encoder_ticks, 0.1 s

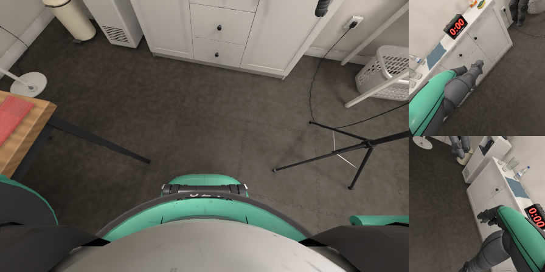R joints 81 53 -36 122 -100 94 -156, 474 -151 1030, 0 0 -100, 82 57 0, 96, tips 15 -12 123, 21 106 124, 4 106 125, -13 107 122, -28 104 102. L joints 128 55 -91 115 92 -70 33, 503 108 1033, 0 0 -100, -86 51 0, 0, tips 64 -96 80, 23 -80 105, 5 -84 111, -13 -78 105, -32 -68 91. Torso joints 162. Base. Head 0 57. Camera 163 0 1174, 33 0 -94, 0 -100 0
2973,2650,1643,3434,911,3121,271,96,15,-12,123,21,106,124,4,106,125,-13,107,122,-28,104,102,3510,2676,1018,3361,3097,1247,2429,0,64,-96,80,23,-80,105,5,-84,111,-13,-78,105,-32,-68,91,162,0,0,2048,2048,2700

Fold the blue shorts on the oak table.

2973,2650,1643,3434,911,3121,271,96,15,-12,123,21,106,124,4,106,125,-13,107,122,-28,104,102,3510,2676,1018,3362,3097,1247,2429,0,64,-96,80,23,-80,105,5,-84,111,-13,-78,105,-32,-68,91,162,36,-3,2074,2048,2699
